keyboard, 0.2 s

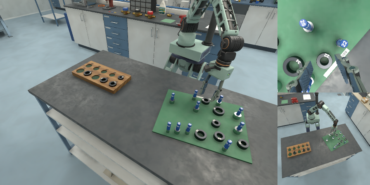R 376 548 617, -9 99 -6, -54 0 84, 57. Base. Camera 617, 0 65 76, 100 1 0

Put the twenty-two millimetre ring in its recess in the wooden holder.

> f2
